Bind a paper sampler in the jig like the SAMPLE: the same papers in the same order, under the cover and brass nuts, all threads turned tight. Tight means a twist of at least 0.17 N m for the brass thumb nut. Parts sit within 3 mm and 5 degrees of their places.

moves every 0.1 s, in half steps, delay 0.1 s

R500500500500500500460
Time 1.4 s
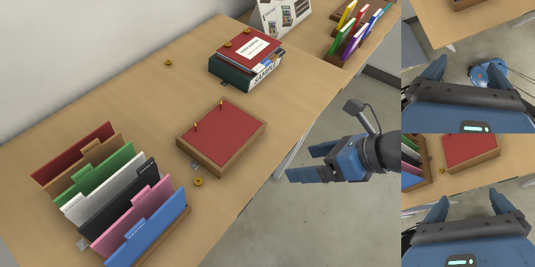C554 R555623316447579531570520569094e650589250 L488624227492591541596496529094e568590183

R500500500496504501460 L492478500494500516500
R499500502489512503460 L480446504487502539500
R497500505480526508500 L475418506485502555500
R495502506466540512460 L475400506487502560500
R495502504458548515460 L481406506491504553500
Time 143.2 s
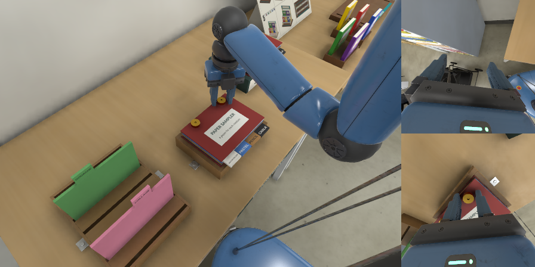C554 R515636373500600500598500518035e565591312 L454597201436576493554551567094e562588213

hold
hold
hold
R500500500500516500500
R500500500500542500500
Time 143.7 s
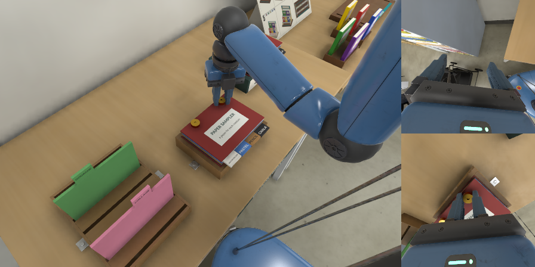C554 R515636373499600500598501518022e565591312 L454597201436576493554551567094e562588213

R500500500499570498500
R500500500499592498500
R500500500500604500500
R500500500500608500500
R500500500500608500500
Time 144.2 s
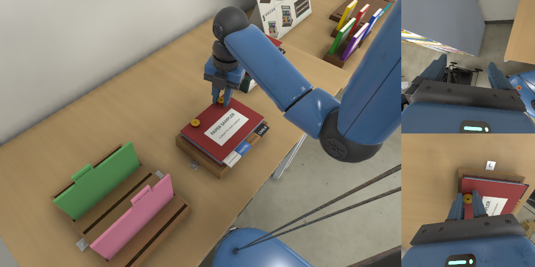C554 R515636373499600500586500450022e565591312 L454597201436576493554551567094e562588213

R500500500500608500500
R500500500500608500500
R500500500500610500500
R500500500500608500500
R500500500498608501500
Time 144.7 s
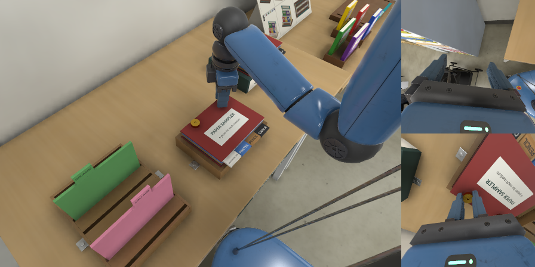C554 R515636373500600500500500400022e565591312 L454597201436576493554551567094e562588213

R500500500498610501500
R500498500500608500500
R500498500500608500500
R500498500498610501500
R500498500498610501500
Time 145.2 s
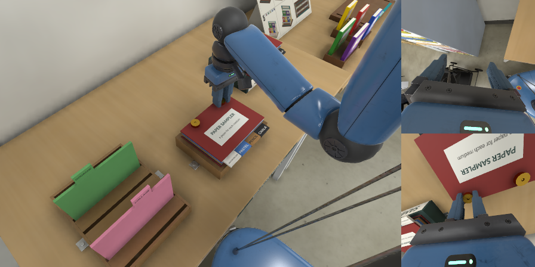C554 R515636373500600500414500449022e565591312 L454597202436576493554551567094e562588213

R500498500500608500500
R500498500500608500500
R500498500500608500500
R500498500500608500500
R500498500500610500500
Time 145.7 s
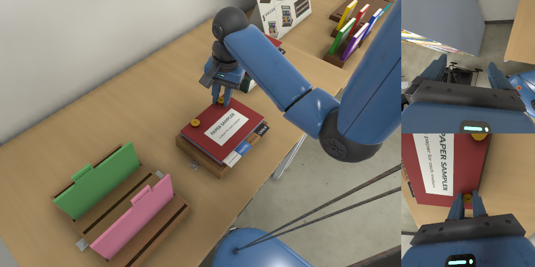C554 R515636373500600500412500548022e565591312 L454597202436576493554551567094e562588213

R500498500500610500500
R500498500500608500500
R500498500500608500500
R500498500500608500500
R500498500500600500500
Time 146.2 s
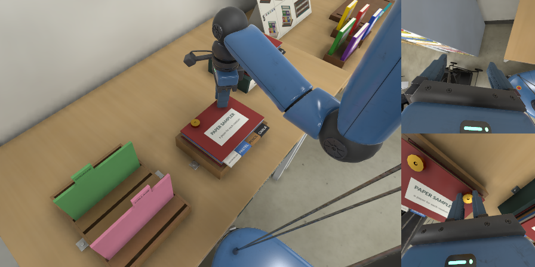C554 R515636373500600500498500600022e565591312 L454597201436576493554551567094e562588213

R500498500500582500500
R500498500500554500500
R500498500500524500500
hold
hold
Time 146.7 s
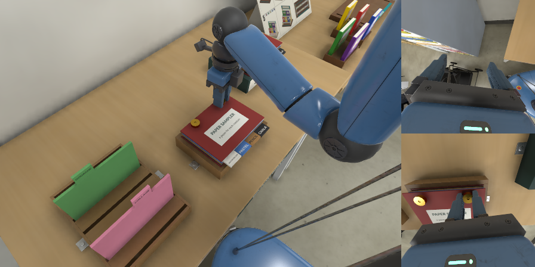C554 R515636373500600500557500582022e565591312 L454597201436576493554551567094e562588213

R500498500500500500513
hold
hold
hold
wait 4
R500500500500494500500
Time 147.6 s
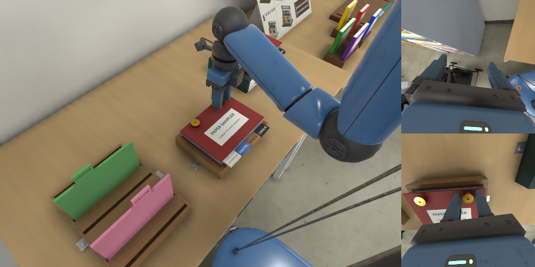C554 R515636373500600500558500582035e565591312 L454597201436576493554551567094e562588213

R500500500500472500500
R500500500500446500500
R500500500500418500500
R500500500500400500500
R500498500500394500500
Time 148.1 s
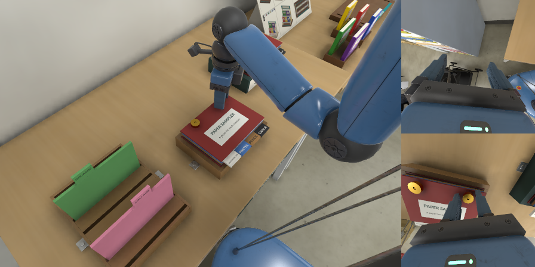C554 R515636373500600500521500598035e565591312 L454597201436576493554551567094e562588213

R500498500500392500500
R500500500500392500500
R500500500500390500500
R500500500500390500500
R500500500500392500500
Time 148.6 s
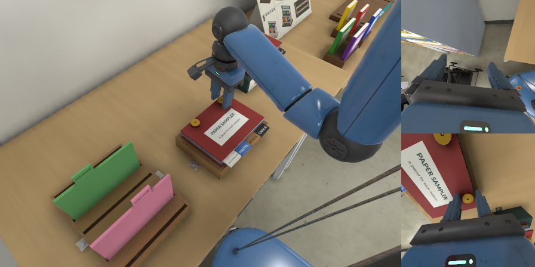C554 R515636373500600500427500568035e565591312 L454597201436576493554551567094e562588213

R500500500500392500500
R500500500500392500500
R500498500500392500500
R500498500500392500500
R500500500500392500500
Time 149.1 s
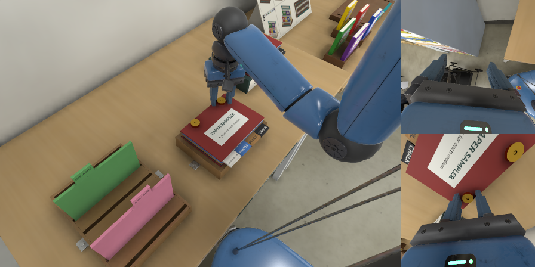C554 R515636373500600500404500472035e565591312 L454597201436576493554551567094e562588213

R500500500500390500500
R501500502500390500500
R501500502500392500500
R500500500500392500500
R500498500502392499500
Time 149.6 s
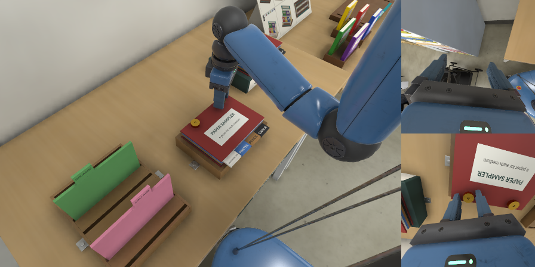C554 R515636374500600500476499403035e564591312 L454597201436576493554551567094e562588213

R500498500502392499500
R501500498500392500500
R499500498500392500500
R500500500500390500500
R501500502500390500500
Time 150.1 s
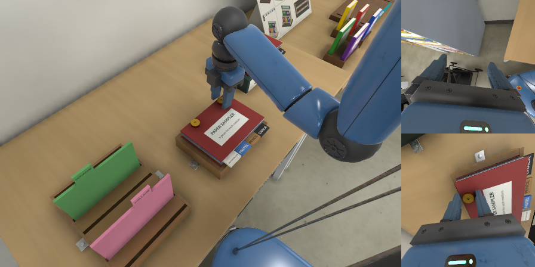C554 R515636373500600500571500430035e565591312 L454597201436576493554551567094e562588213

R500500500500396500500
R500498500500410500500
R500498500500430500500
R500500500500462500500
R500500500500488500500
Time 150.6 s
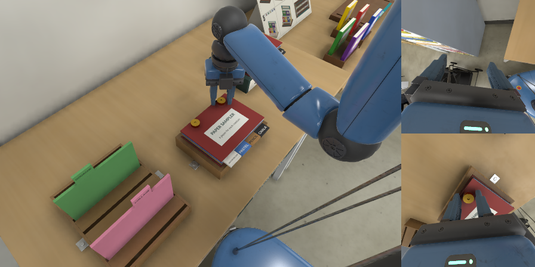C554 R515636373500600500599500512035e565591312 L454597201436576493554551567094e562588213

hold
R500500500500500500465
hold
hold
hold
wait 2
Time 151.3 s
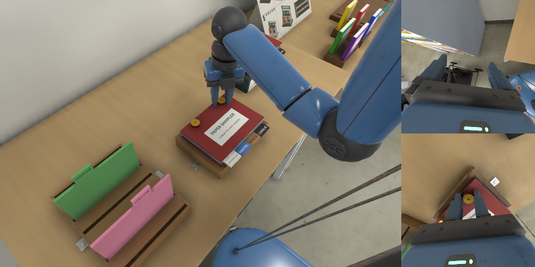C554 R515636373500600500598500518023e564591312 L454597201436576493554551567094e562588213

R500498500501506502500
R500498500501528502500
R500500500500554500500
R500500500500580500500
R500498500500598500500
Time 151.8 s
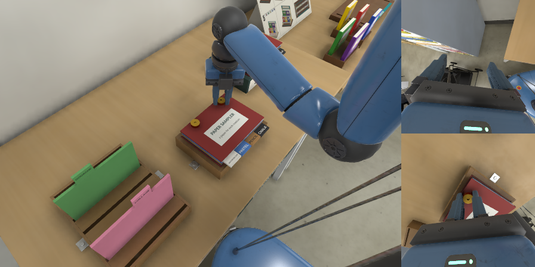C554 R515636373500600500600500496022e565591312 L454597201436576493554551567094e562588213

R500498500500604500500
R500498500500606500500
R500498500500606500500
R500498500500606500500
R498498501500608500500
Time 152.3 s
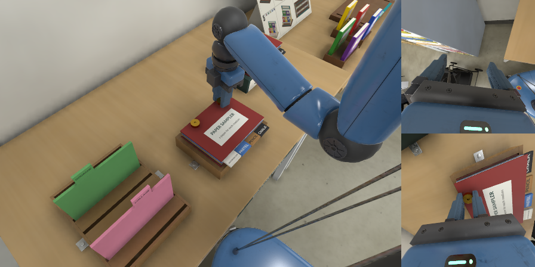C554 R515636373500600500552500415022e565591312 L454597201436576493554551567094e562588213

R498498501500608500500
R498498501500606500500
R498498501500606500500 L500500500
R499498502500606500500
R499498502500606500500
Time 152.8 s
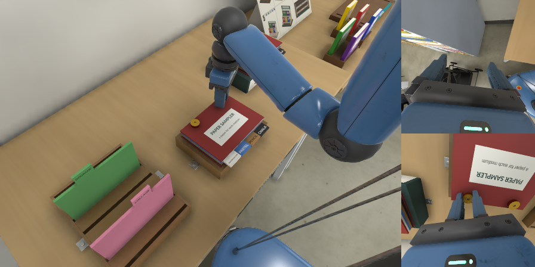C554 R515636373500600500455500411022e565591312 L454597201436576493554551567094e563588213

R499498502500608500500
R499498502501604502500
R499498502501588502500
R501498502500568500500
R501498502500540500500
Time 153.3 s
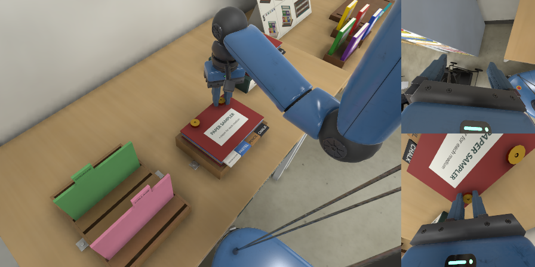C554 R515636373500600500401500486022e565591312 L454597201436576493554551567094e563588213

hold
hold
R501498502500528500500
R501498502500558500500
R501498502502582499500
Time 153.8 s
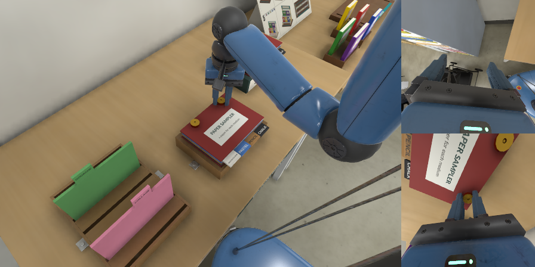C554 R515636373500600499401500510022e565591312 L454597201436576493554551567094e563588213

R501498502502594499500
R501498502500586500500
R500498500500568500500
R498498501500540500500
hold
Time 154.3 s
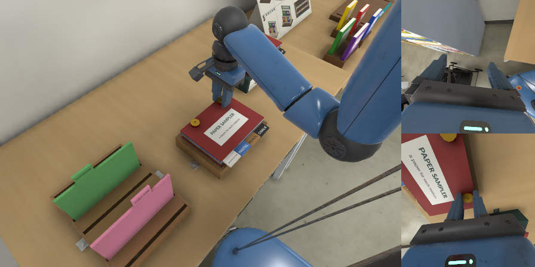C554 R516636373500600500433500574024e565591312 L454597202436576493554551567094e563588213

hold
hold
R500500500501528502500
R500500500501556502500
R500500500500578500500
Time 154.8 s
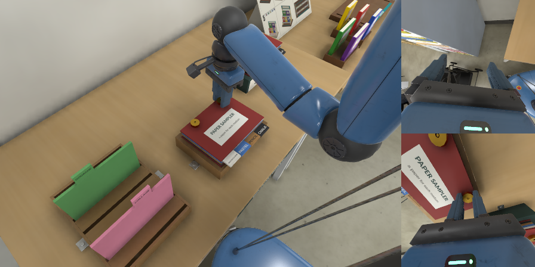C554 R515636373500600500445500584024e565591312 L454597201436576493554551567094e563588213

R500500500500592500500
R500500500500586500500
R500500500500568500500
R500500500500540500500
hold
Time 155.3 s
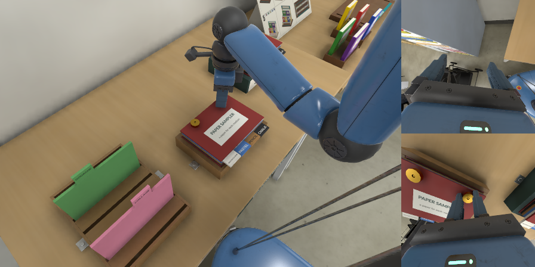C554 R515636373500600500514500599024e565591312 L454597201436576493554551567094e563588213

hold
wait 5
R500502500500500500527
hold
hold
hold
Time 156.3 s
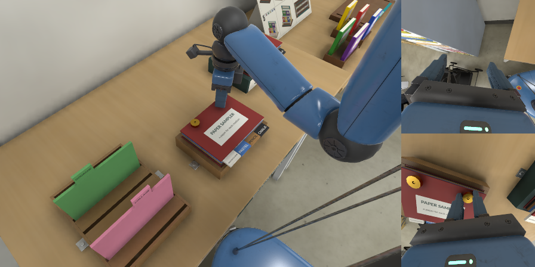C554 R515636373500600500521500598031e565591312 L454597201436576493554551567094e563588213

hold
R500498500
R500490500502500501500
R499474502506500505500
R493460511511500509540
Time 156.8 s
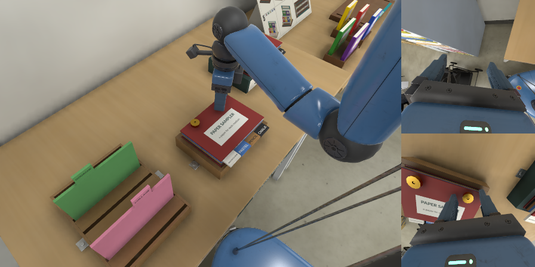C554 R515636373499600501521499598050e565591312 L454597201436576493554551567094e563588213

R484450522519500515540
R476446530523500520540
R469446536525500522540
R466446541528500523540
R465446542528500523531
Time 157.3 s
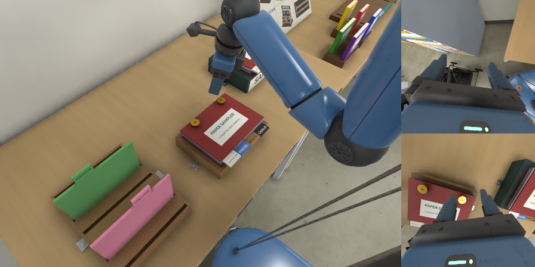C554 R510622380485597519522485596063e566590310 L454597201436576493554551567094e563588213

R466448541528500523500
R468448541527500521500
R474456533522500518500
R482470522517500514500
R491484511511500507500
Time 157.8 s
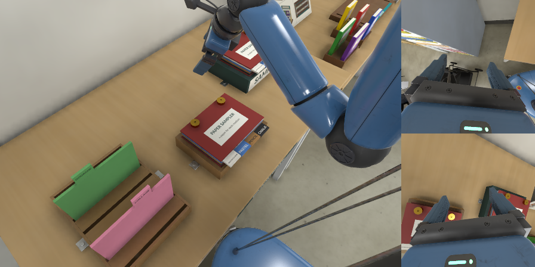C554 R501608391466584542527466590094e567590309 L454597201436576493554551567094e563588213

R497494503
hold
R500500500
hold
hold
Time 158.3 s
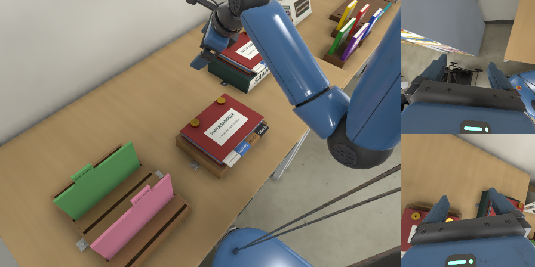C554 R500606392464581546528463589094e567590308 L454597201436576493554551567094e563588213

hold
hold
hold
hold
hold
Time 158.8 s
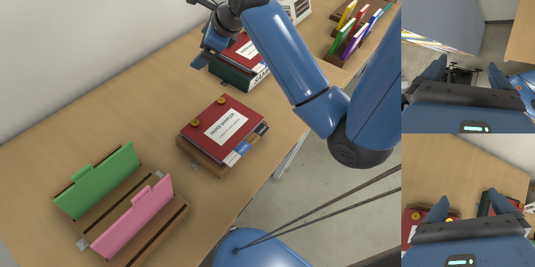C554 R500606392464581545528463589094e567590308 L454597201436576493554551567094e563588213

done
